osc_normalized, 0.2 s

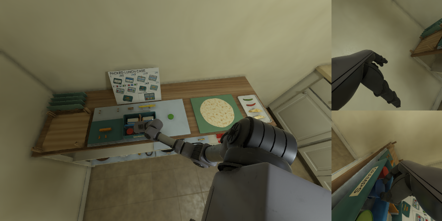R 531 -279 87, 39 -28 -88, 76 64 13, 12, tips 14 26 124, 22 64 126, 5 43 74, -11 40 65, -27 38 60. L 386 238 296, 52 30 -80, -83 -7 -56, 96, tips 15 12 123, 26 -105 124, 5 -106 125, -16 -106 122, -40 -102 103. Base. Camera 191 -60 953, 23 -45 -86, -89 -46 0

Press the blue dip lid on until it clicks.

[0.005, -0.003, -0.023, 0.000, 0.000, 0.000, 0.72, -0.002, -0.005, 0.006, -0.001, 0.014, 0.001, 0.000, 0.000, 0.000, 0.000, 0.000, 0.000, 0.000, 0.000, 0.000, 0.000, 0.000, 0.000, 0.000, 0.000, 0.000, -1.00, 0.000, 0.000, 0.000, 0.000, 0.000, 0.000, 0.000, 0.000, 0.000, 0.000, 0.000, 0.000, 0.000, 0.000, 0.000, 0.000, 0.000, 0.000]
